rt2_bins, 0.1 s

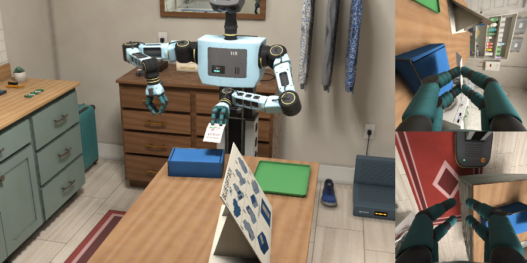R 341 -276 1051, 0 14 -99, 0 99 14, 16, tips 19 -16 131, 19 16 131, -19 16 131, -19 -15 131. L 432 44 1047, 95 4 -31, 31 -4 95, 0, tips 19 4 130, 19 -5 130, -19 -3 130, -19 6 129. Base. Camera 2494 661 1842, -88 -30 -36, -32 95 -1

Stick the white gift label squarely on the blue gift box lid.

0 129 128 128 128 128 128 218 128 128 128 128 128 128 128 128 128 128 128 128 129 128 128 128 128 128 255 128 128 128 128 128 128 128 128 128 128 128 128 128 125 128
